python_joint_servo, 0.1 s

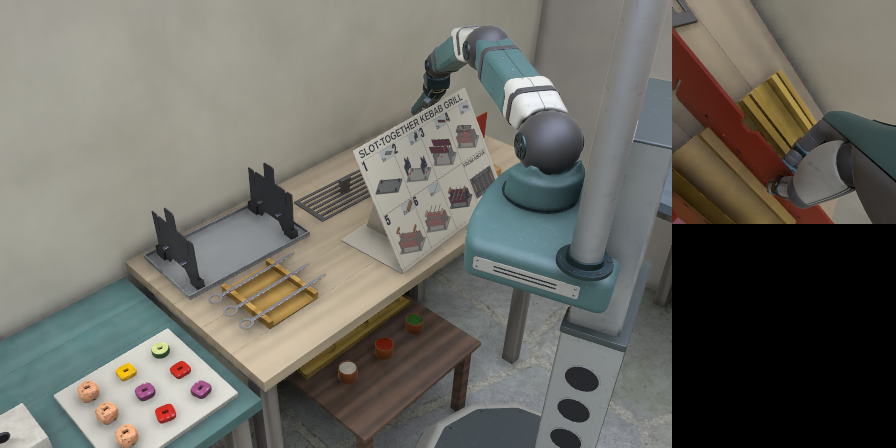R joints 52 77 47 35 -39, 491 -561 66, -39 -12 -91, 89 -31 -33, 0, tips 15 42 124, 17 54 124, 5 55 125. Torso joints 718. Base. Camera -146 1130 1042, 40 -70 -59, -88 -48 -2
arm.servo_j([0.903, 1.336, 0.824, 0.608, -0.681])
arm.gripper.move(0.000)
arm.move_thumb(0.015, 0.042, 0.124)
arm.move_index(0.017, 0.054, 0.124)
arm.move_middle(0.005, 0.055, 0.125)
torso.move(0.718)
base.move(0.000, 0.000, 0.000)

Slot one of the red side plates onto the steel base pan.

arm.servo_j([0.904, 1.309, 0.843, 0.614, -0.683])
arm.move_thumb(0.019, 0.071, 0.109)
arm.move_index(0.020, 0.036, 0.116)
arm.move_middle(0.005, 0.045, 0.120)
